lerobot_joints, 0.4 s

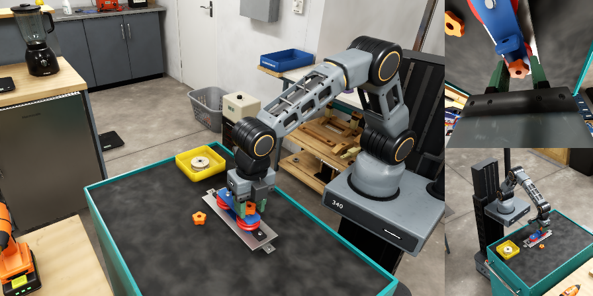R joints 14 26 89 0 65 -85, 536 -115 75, 0 0 -100, -95 32 0, 40. Torso joints 503. Base. Camera 975 249 598, -59 -61 -54, -72 69 0
{"j1.pos": 13.6, "j2.pos": 25.9, "j3.pos": 89.2, "j4.pos": 0.1, "j5.pos": 64.9, "j6.pos": -85.1, "grip.pos": 43, "t1.pos": 502.5, "forward.pos": 0.0, "left.pos": 0.0, "turn_left.pos": 0.0}

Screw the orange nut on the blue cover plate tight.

{"j1.pos": 13.5, "j2.pos": 25.8, "j3.pos": 89.4, "j4.pos": -0.1, "j5.pos": 64.5, "j6.pos": -136.5, "grip.pos": 43, "t1.pos": 502.6, "forward.pos": 0.0, "left.pos": 0.0, "turn_left.pos": 0.0}
